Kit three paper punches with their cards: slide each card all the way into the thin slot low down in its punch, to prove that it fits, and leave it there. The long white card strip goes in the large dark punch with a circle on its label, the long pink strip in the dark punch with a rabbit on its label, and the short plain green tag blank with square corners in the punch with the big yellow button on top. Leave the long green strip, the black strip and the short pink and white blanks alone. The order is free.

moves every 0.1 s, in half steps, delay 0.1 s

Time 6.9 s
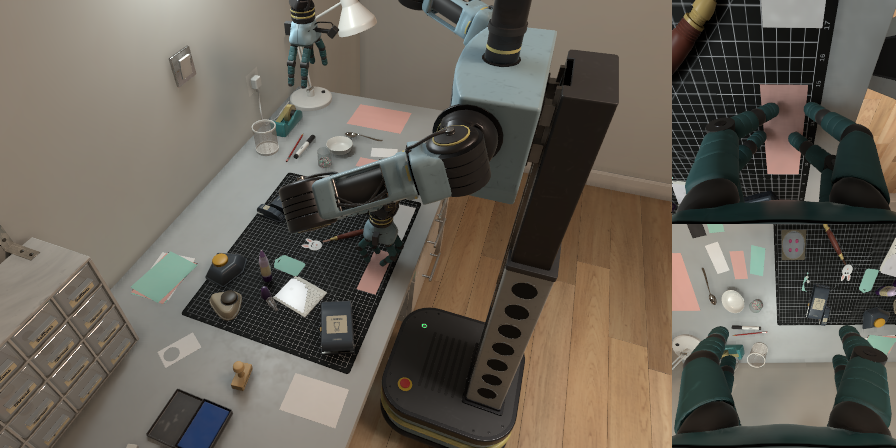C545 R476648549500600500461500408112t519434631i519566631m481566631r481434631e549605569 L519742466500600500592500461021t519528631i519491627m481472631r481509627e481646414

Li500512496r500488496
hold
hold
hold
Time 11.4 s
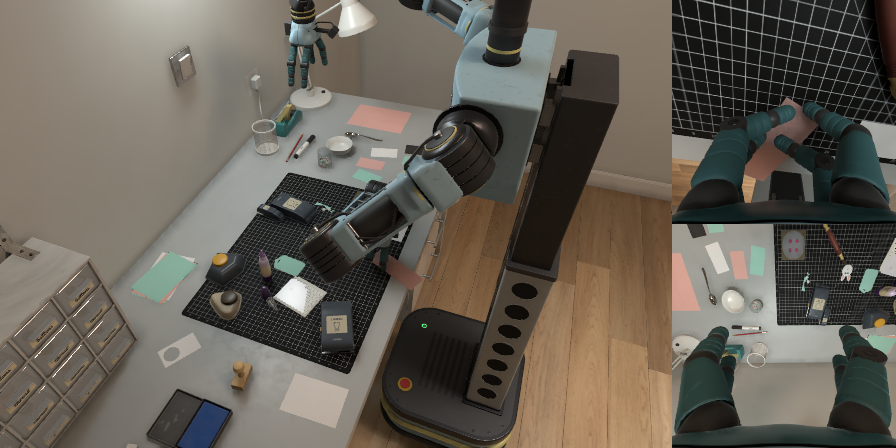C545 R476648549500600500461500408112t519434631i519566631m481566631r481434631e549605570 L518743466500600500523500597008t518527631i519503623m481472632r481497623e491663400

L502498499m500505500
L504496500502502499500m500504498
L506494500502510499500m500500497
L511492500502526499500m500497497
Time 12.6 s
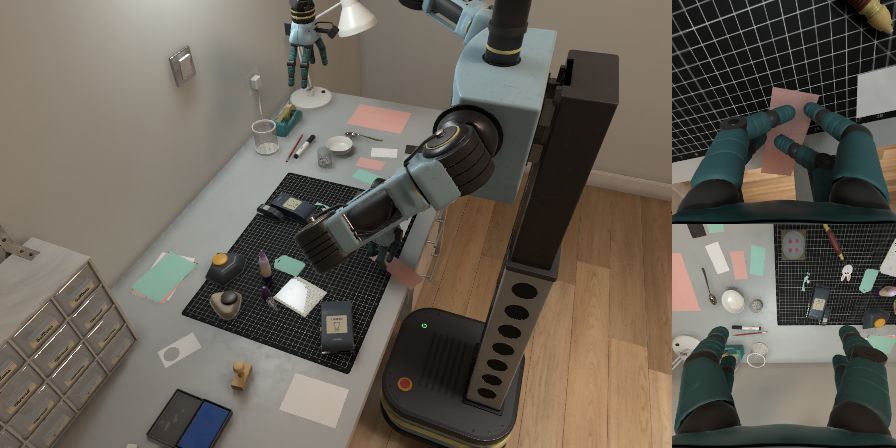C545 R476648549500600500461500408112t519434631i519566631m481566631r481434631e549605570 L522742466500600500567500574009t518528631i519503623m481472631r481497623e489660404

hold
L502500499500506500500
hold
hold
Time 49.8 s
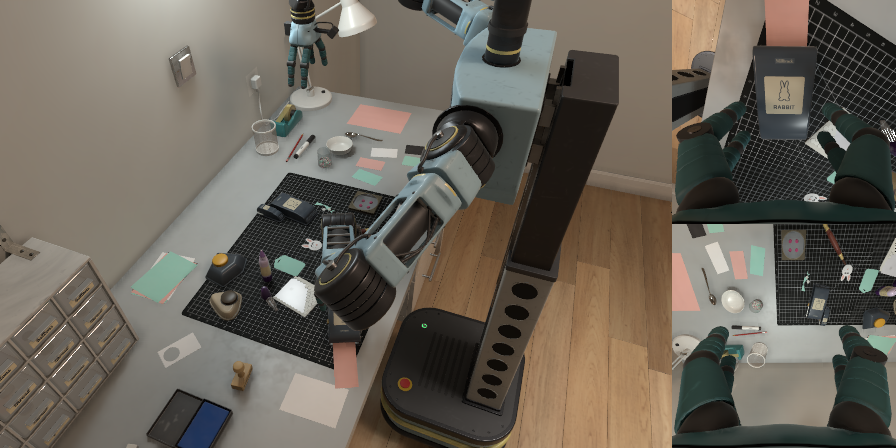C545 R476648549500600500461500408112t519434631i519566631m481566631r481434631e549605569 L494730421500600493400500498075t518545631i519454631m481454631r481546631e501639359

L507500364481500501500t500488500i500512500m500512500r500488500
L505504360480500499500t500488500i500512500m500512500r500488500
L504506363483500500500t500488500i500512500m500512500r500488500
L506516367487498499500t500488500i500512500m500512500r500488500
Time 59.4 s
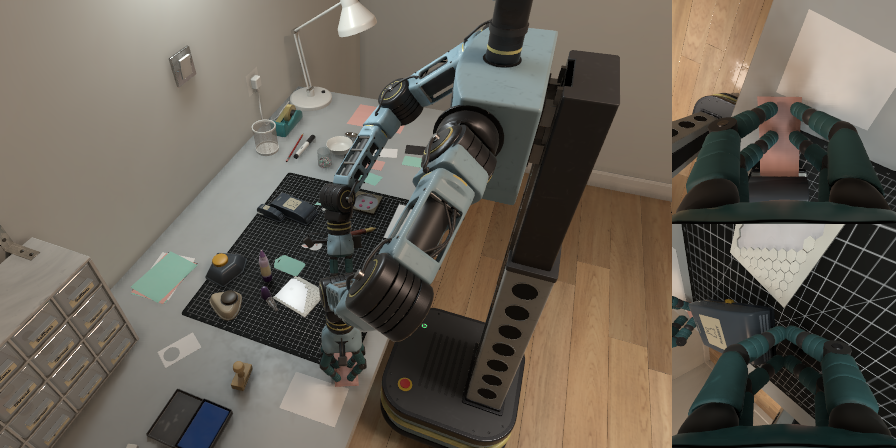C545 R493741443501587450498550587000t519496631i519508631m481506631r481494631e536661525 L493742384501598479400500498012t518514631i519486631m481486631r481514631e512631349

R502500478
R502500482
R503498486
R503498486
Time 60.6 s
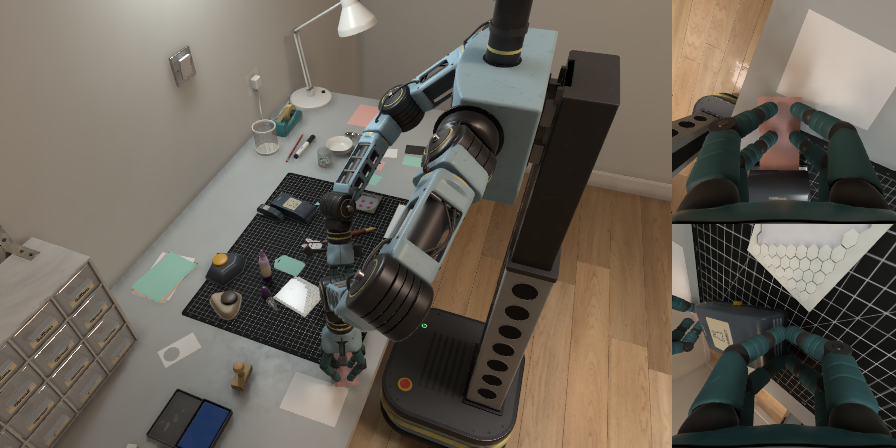C545 R493741437501587450498550587000t519496631i519508631m481506631r481495630e536662519 L493742384501598479400500497012t518514631i519486631m481485631r481514631e512631349

R501500497
R502500495
Lm500500501
R502500495
R502500495
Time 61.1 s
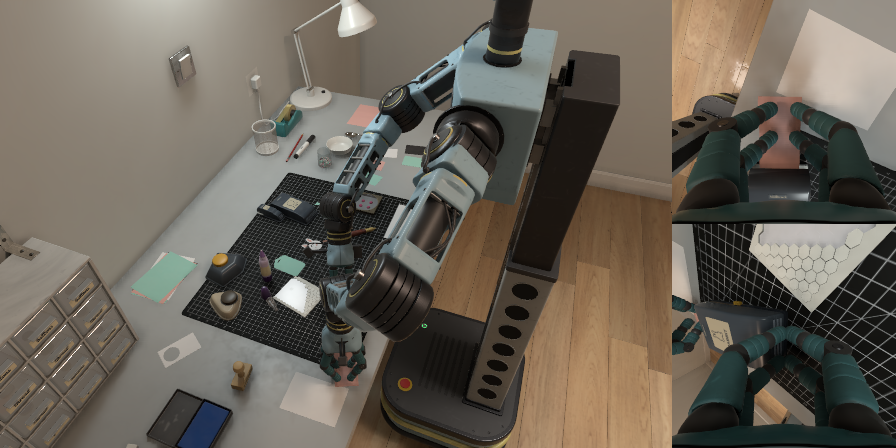C545 R493741436501587450498550587000t519496631i519508631m481506631r481495630e536662519 L493742384501598479400500497012t518514631i519486631m481486631r481514631e512631349

hold
Lm500499500
Rt500505498
hold
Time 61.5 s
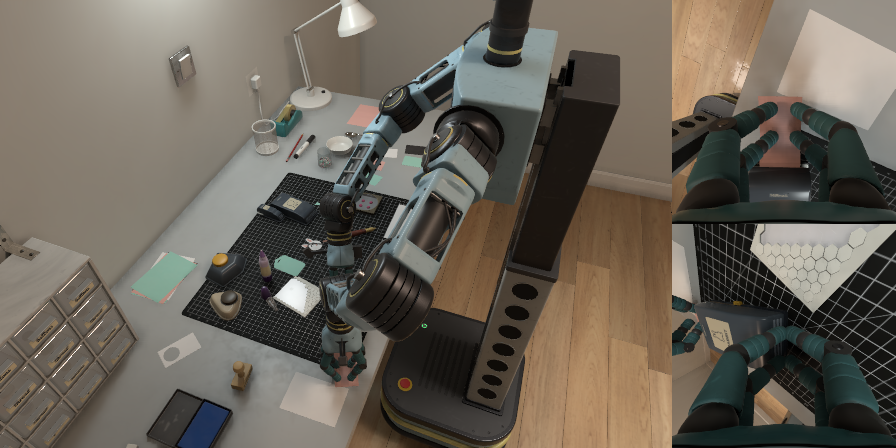C545 R494741436501587450498550587000t519496631i519508631m481506631r481495630e536662518 L493742384501598479400500498012t518514631i519486631m481486631r481514631e512631349

hold
R503494514t500502498i500493497m500495497r500504498 L502488499
R503486529500498500500t500492500i500504499m500506499r500493500 L502472499
R504472554505490502500t500480501i500516500m500518500r500482501 L500448504r500501500
R510458574509478505500t500477501i500520501m500521501r500478501 L499428513500504500500r500499499
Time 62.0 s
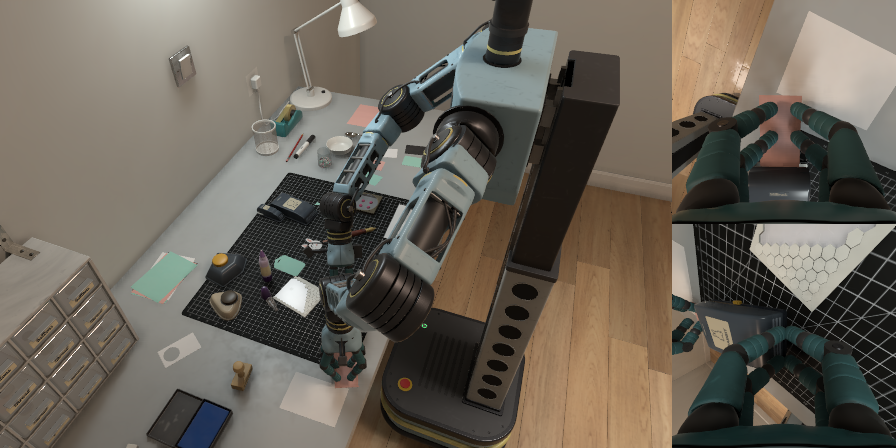C545 R493741438501587450497550587000t519492630i519509630m481508630r481492630e535661522 L493740384501598479400500498012t518514631i519486631m481485631r481516632e513629348

R522454588514464509500i500517501 L491422538506526498500m500501500r500498499
R537458593520452514500r500490500 L482424565511554496500
R554468593523442515500 L473432590515576494500
R566480592526436516500 L468438605516590492500
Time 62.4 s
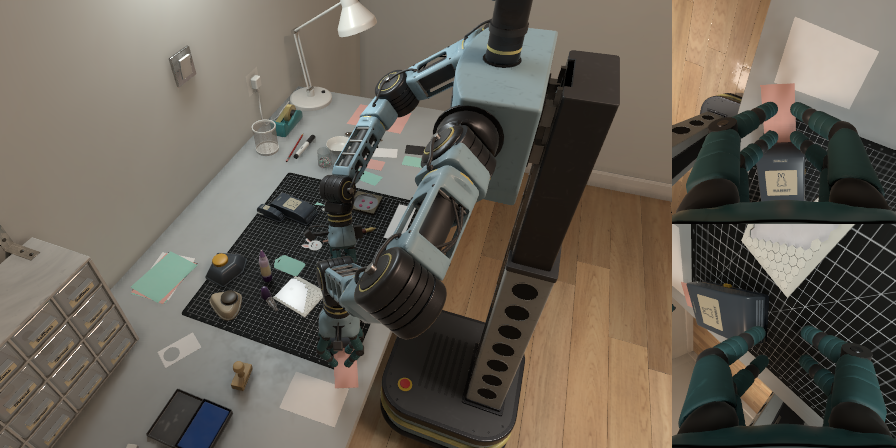C545 R497734451505590458479542588039t519472631i519527631m481527631r481472631e533654535 L491729390499598482401501513012t518514631i519486631m481486631r481515631e515625347

R574486591528432517500 L466446616515594494500
R579490592528432517500 L464454622513596495500
R581492591528430517500 L463464624506596500500
R583492590528430517500 L463472624502596506500
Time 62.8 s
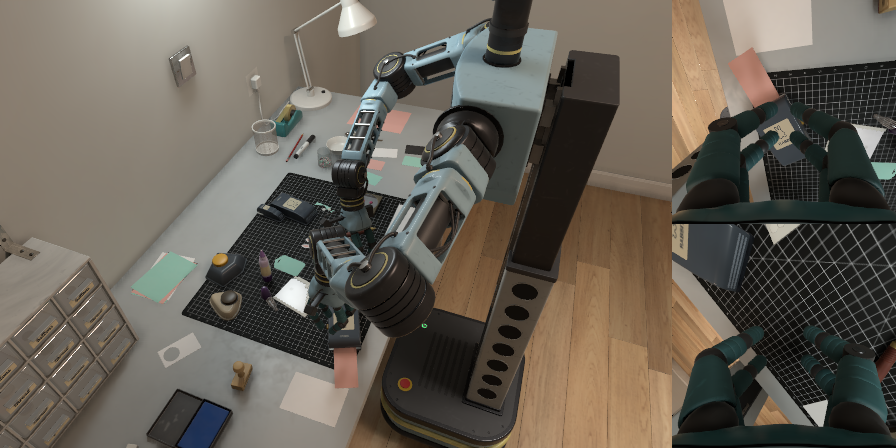C545 R507732465507596473446527580041t519471631i519528631m481528631r481472631e534648544 L486721408496599491419502558012t518514631i519486631m481486631r481514631e509630351

R583492590530430516500 L463478624499596509500e430552564
R582492588530432516500 L461480625498596512500e429544571
R576496584527440515500 L462482622498598512500
R570502580522450513500 L461486620496598512500
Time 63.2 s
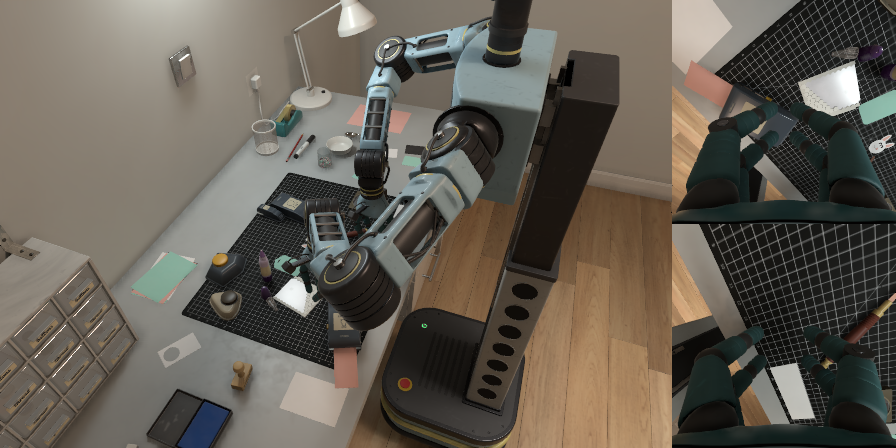C545 R518731477505599488422512561041t519471631i519528631m481528631r481472631e534642550 L480718424490599494452500588012t518514631i519486631m481486631r481514631e501636358

R562510570516462509500e509474529 L459490615489596515500
R554514561513474506500 L458496611481592518500
R538512541507484502500 L456500607476590520500
R522506524 L455502604475590523500
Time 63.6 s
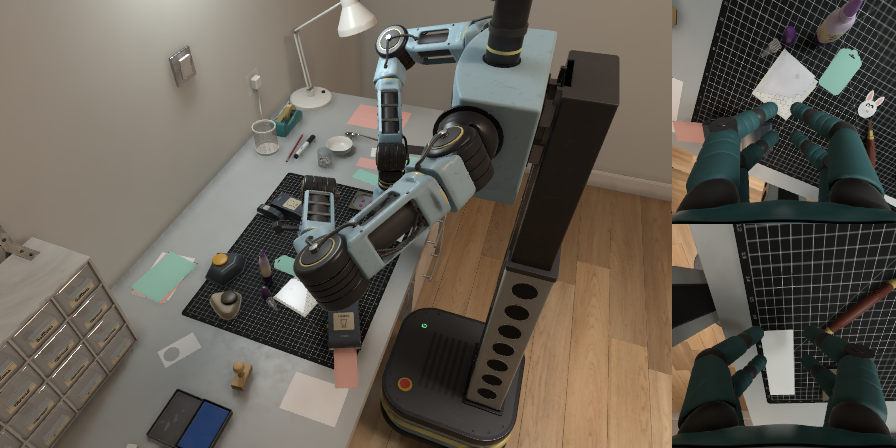C545 R527732489500600498409501542041t519471631i519528631m481528631r481472631e536638555 L473717442481598497501504600012t518514631i519486631m481486631r481514631e491641371

R511502511502496499500 L454504602473590524500
L454506597471590524500
L451512590467588526500
L448516581465586527500
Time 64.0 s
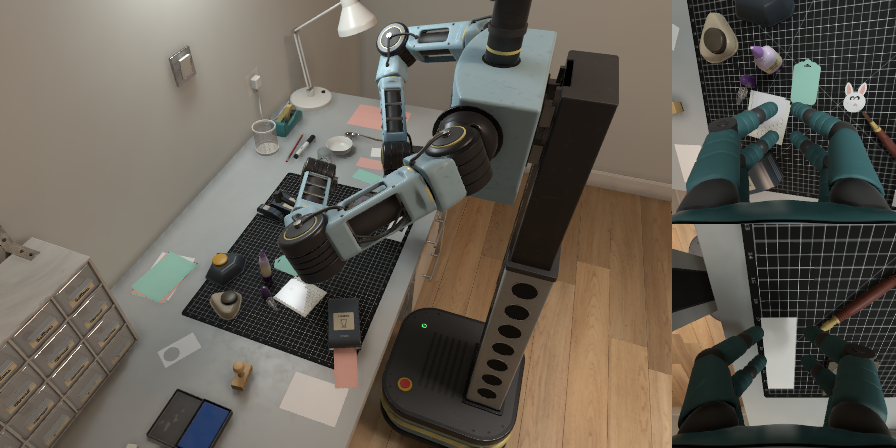C545 R530733492500600500408500539041t519471631i519528631m481528631r481472631e536637556 L464717460466594495550523583012t518514631i519486631m481486631r481514631e483645391

L442526570460584529500
L438532561456580530500
L434536552452578532500
L436540545452576532500
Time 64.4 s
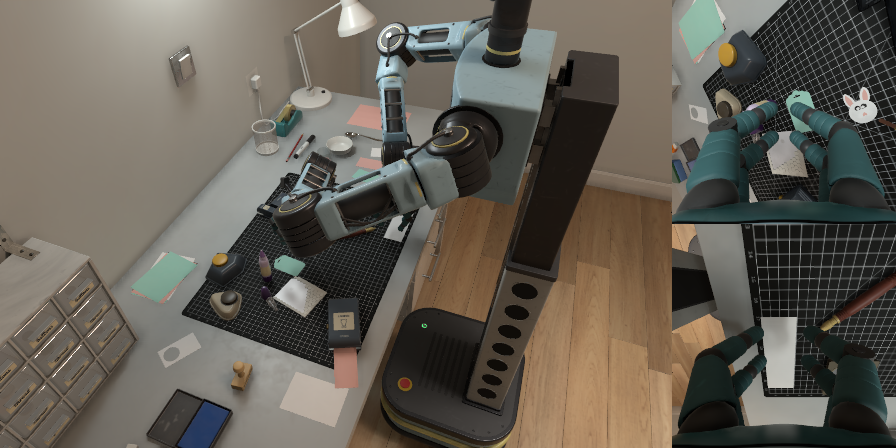C545 R530733492500600500408500539041t519471631i519528631m481528631r481472631e536637556 L456721470453588494573543552012t518514631i519486631m481486631r481514631e481645402

L437540531461562526500
L439540520471546520500
L444540505483526511500
L448540494491514506500
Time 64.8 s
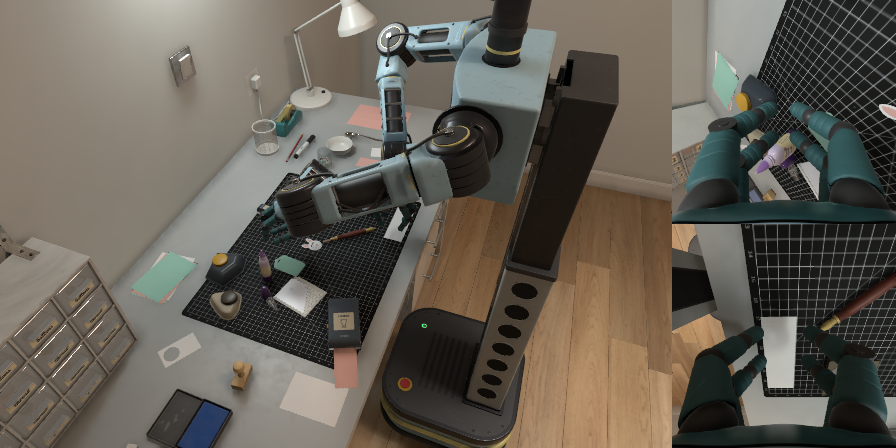C545 R530733492500600500408500539041t519471631i519528631m481528631r481472631e536637556 L445727476438578494577563511012t518514631i519486631m481486631r481514631e481646414

L464530490
hold
hold
L499502496
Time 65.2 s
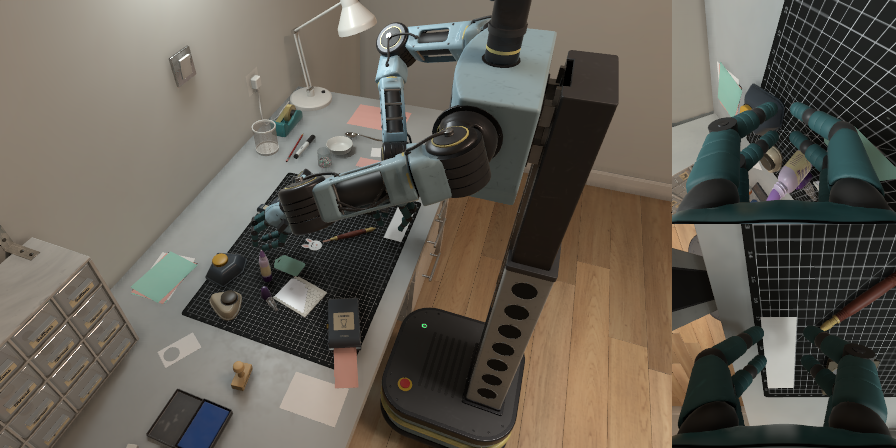C545 R530733492500600500408500539041t519471631i519528631m481528631r481472631e536637556 L439732475436577494577564506012t518514631i519486631m481486631r481514631e482647415

hold
hold
hold
hold
L491518495t500495500i500505500m500505500r500495500
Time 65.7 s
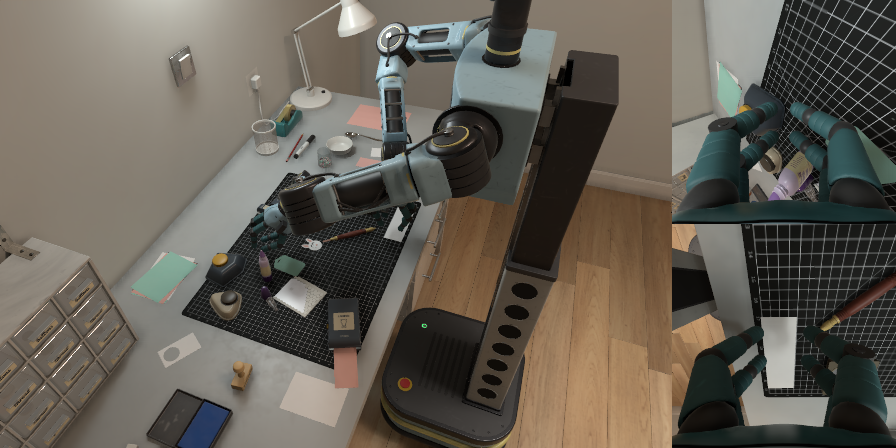C545 R530733492500600500408500539041t519471631i519528631m481528631r481472631e536637556 L439732475436577495577564506012t518514631i519486631m481486631r481514631e482647414

L481534490501500502500
L473548487t500495500i500505500m500505500
L470548488t500495500i500505500m500505500r500495500
L470540490t500495500i500505500m500505500r500495500
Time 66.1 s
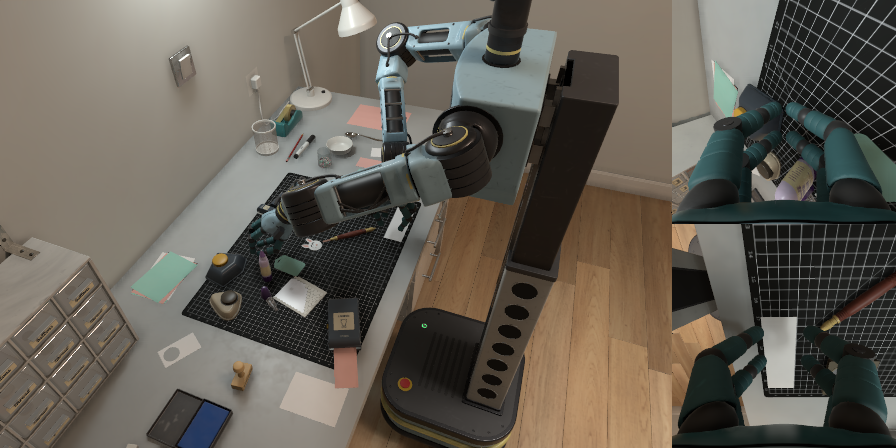C545 R530733492500600500408500539041t519471631i519528631m481528631r481472631e536637556 L436737474436577495576564506003t518509631i519490631m481491631r481510631e483649416

L472528494i500505500r500495500
L474516499t500497499i500504499m500504499r500497499
L475508503t500495498i500507497m500507497r500494497
L478502509
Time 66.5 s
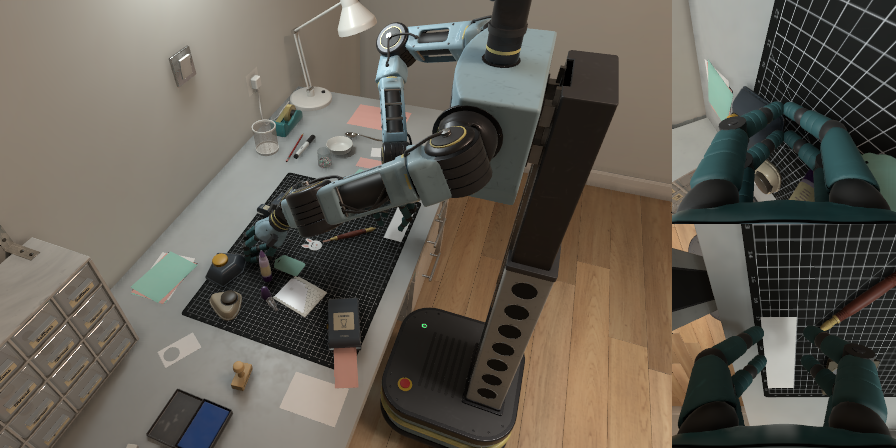C545 R530733492500600500408500539041t519471631i519528631m481528631r481472631e536637556 L430742473436577495576564507000t518506631i519493632m481494632r481507631e485653419

L478498509r500494498
L478498509
L478498509
L482496509t500496498i500506497r500495497
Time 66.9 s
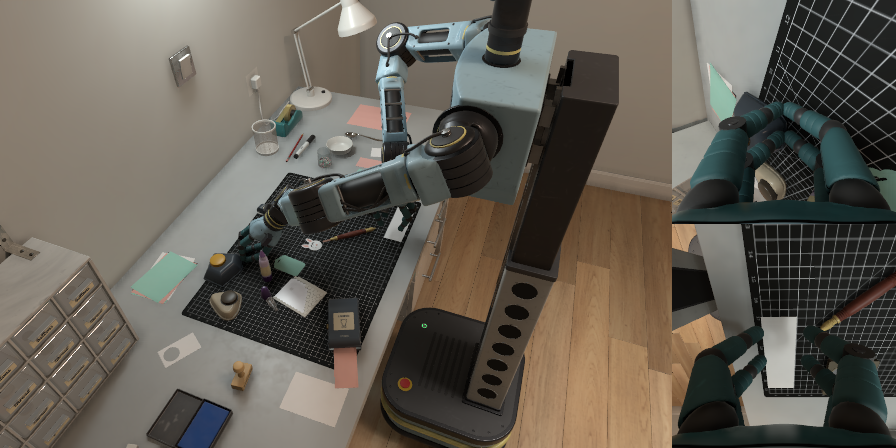C545 R530733492500600500408500539041t519471631i519528631m481528631r481472631e536637556 L427742474436577495576564506000t518506631i519493631m481495631r481507631e485653421

L488494509
L503492507t500497498i500505497m500505497
L517488504m500505498r500495498
L520490503m500504498
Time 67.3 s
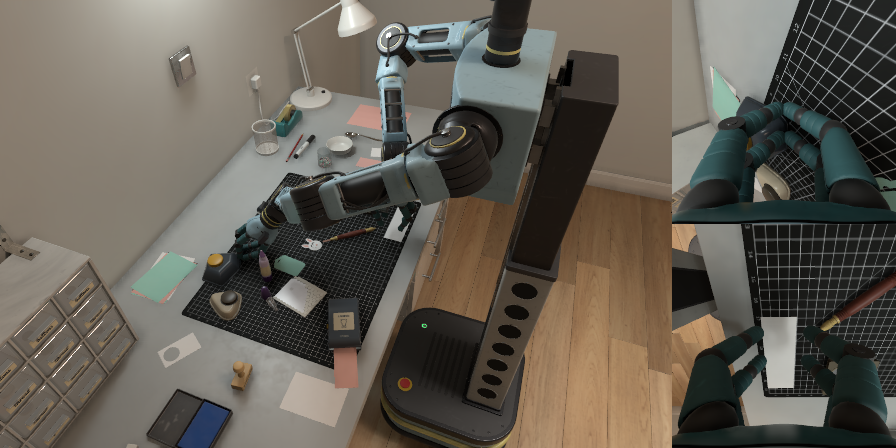C545 R530733492500600500408500539041t519471631i519528631m481528631r481472631e536637556 L426741476436577495576564506000t518506631i519493631m481495631r481507631e486653423

Li500505498
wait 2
Lr500496498
Lt500498499
Li500504498
Lm500504498
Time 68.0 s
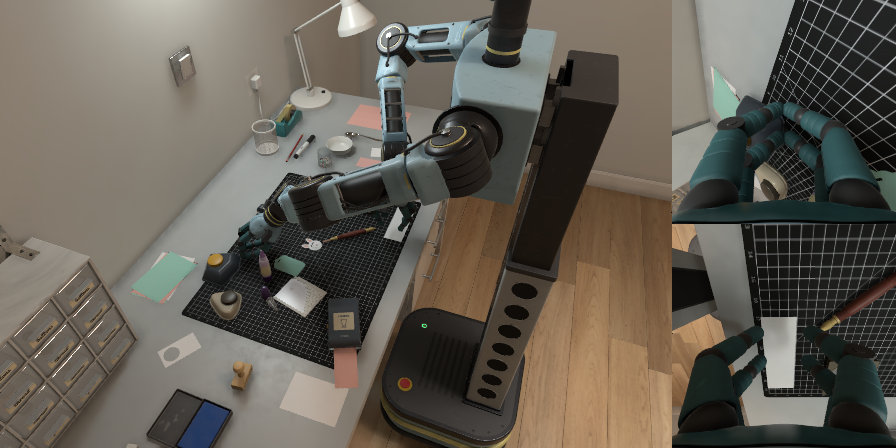C545 R530733492500600500408500539041t519471631i519528631m481528631r481472631e536637556 L428741476436577495576564506000t518506631i519493631m481494631r481507631e485652422

L501498497
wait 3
R506510504 L492502501
R510522509 L484504502
R514530514 L479506502
R517534515 L480504504
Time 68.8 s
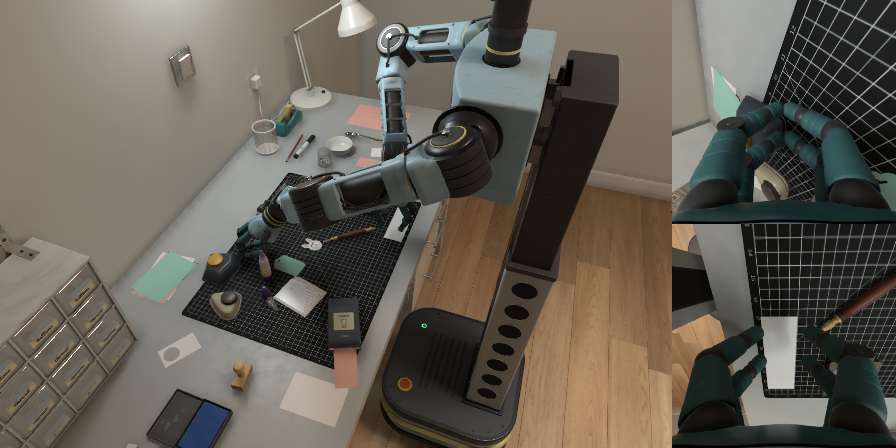C545 R530734492500600500408500539041t519471631i519528631m481528631r481472631e537638556 L426741476436577495576564507000t518506631i519493631m481494631r481507631e485653422

R517534515 L484502502
R517532515e517524511 L486500501m500503498r500497498
R513524510500502500500e517522511 L489500500t500498499
L496498500
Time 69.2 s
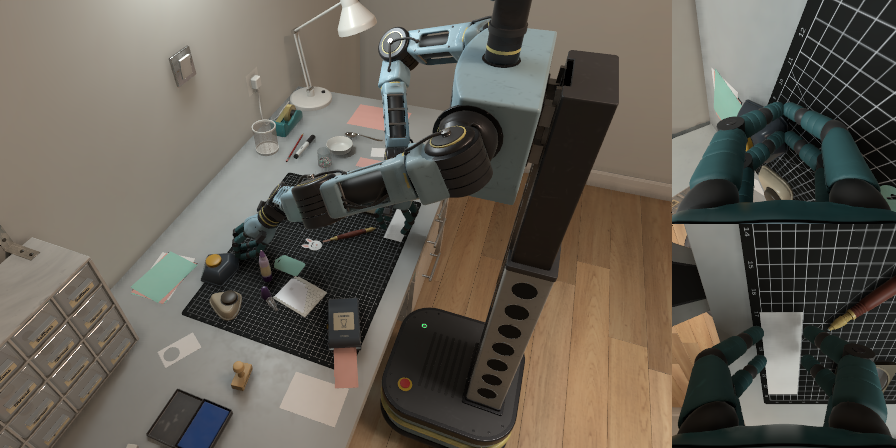C545 R533740495500600500408500539041t519471631i519528631m481528631r481472631e539642557 L423742477436577495576564506000t518506631i519493631m481495630r481508630e487654425

L512494502
L530484505
L555460513i500503498
L576434518
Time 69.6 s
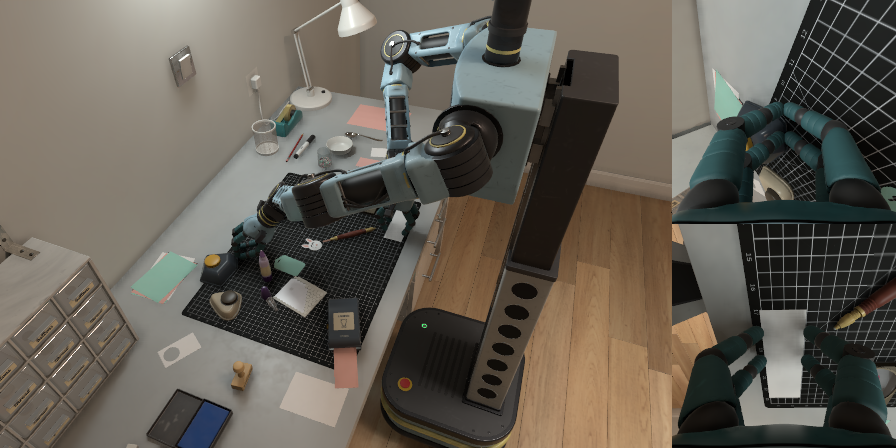C545 R533741495500600500408500540041t519471631i519528631m481528631r481472631e540643558 L424741477436577495576564507000t518506631i519493631m481494630r481507630e486653424

L592418509501498497500
L602410497502496495500
L608410475503492492500
L612410456503488490500
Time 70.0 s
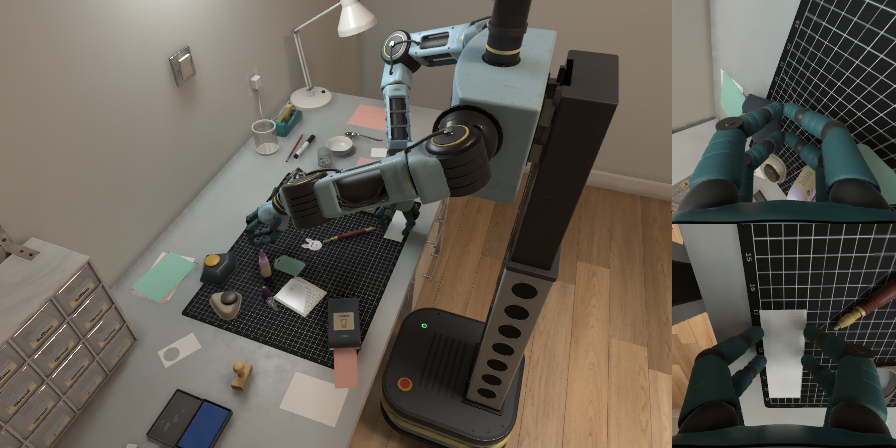C545 R533741495500600500408500540041t519471631i519528631m481528631r481472631e540643558 L438729479437577496577563508000t518506631i519493630m481494630r481507630e481645415

L613412443504486488500
L609412432503486486500
L594414416506482483500
L575416402506480478500
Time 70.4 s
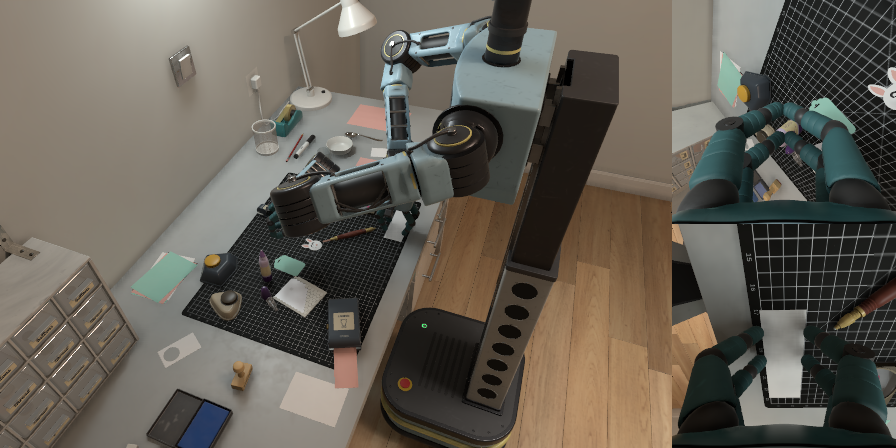C545 R533741495500600500408500540041t519471631i519528631m481528631r481472631e540643558 L455716470442581494580558514000t518506631i519493630m481494630r481507630e479639402

L554416386508476476500
L536418374509474473500
L527418367508472471500
L521420363510472470500m500503499
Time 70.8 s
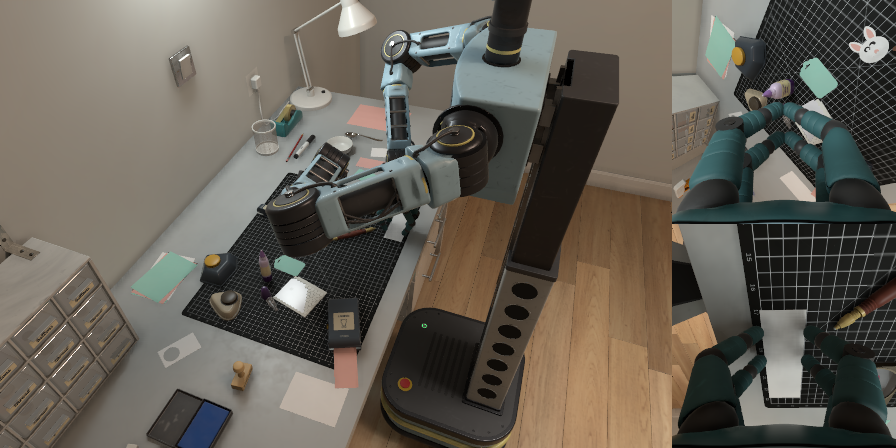C545 R533741495500600500408500540041t519471631i519528631m481528631r481472631e540643558 L464703453453588493584547526000t518506631i519493630m481494630r481507630e483631382

L514424361510472470500
R503500501 L505428359511472472500
L493434357509472473500
L484438354509474473500
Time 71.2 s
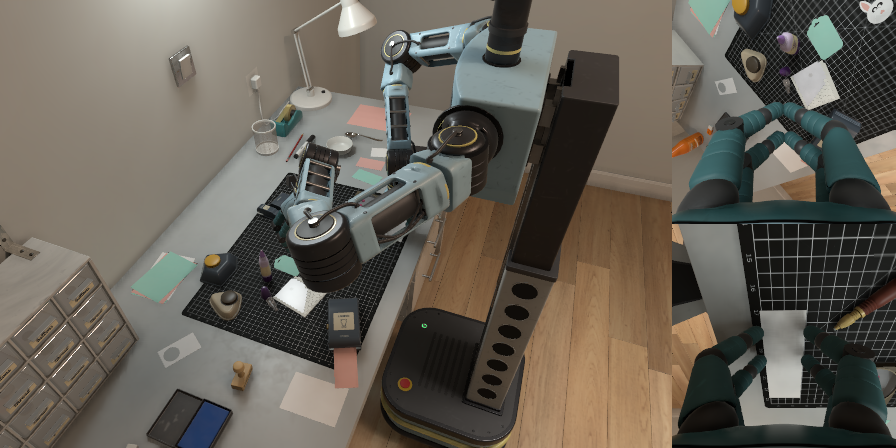C545 R533741495500600500408500540041t519471631i519528631m481528631r481472631e540643558 L466692432468594492585532541000t518506631i519493630m481494630r481507630e497625360

L479440354511474472500
L476442352511474474500
L476442352511474474500
L476442351511474474500
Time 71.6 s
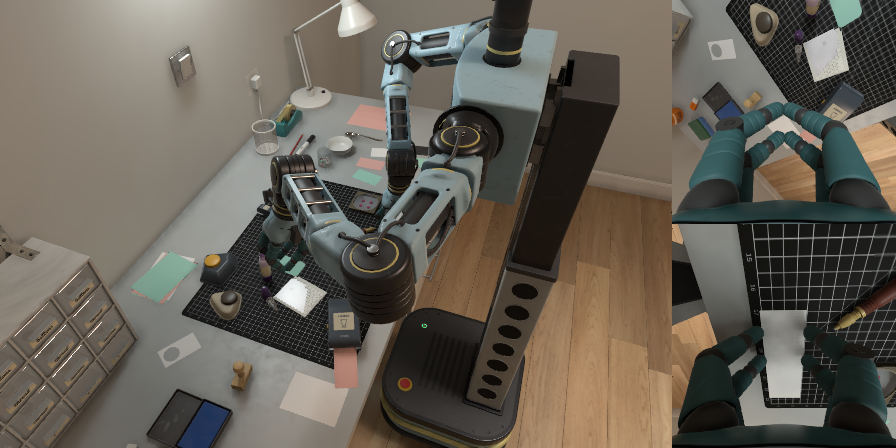C545 R533741495500600500408500540041t519471631i519528631m481528631r481472631e540643558 L462683410483598495583518554000t518506631i519493630m481494630r481507630e515622347

L474442351511474474500e563502473
L477444359509476475500e545504482
L485458396507482480500e524506491
L493474438
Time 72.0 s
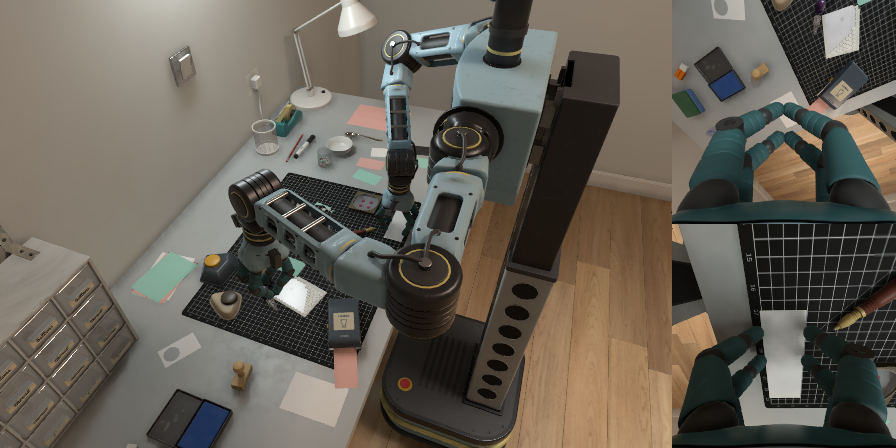C545 R533741495500600500408500540041t519471631i519528631m481528631r481472631e540643558 L459675387496600499576503565000t518506631i519493630m481494630r481507630e524622344

hold
hold
hold
hold
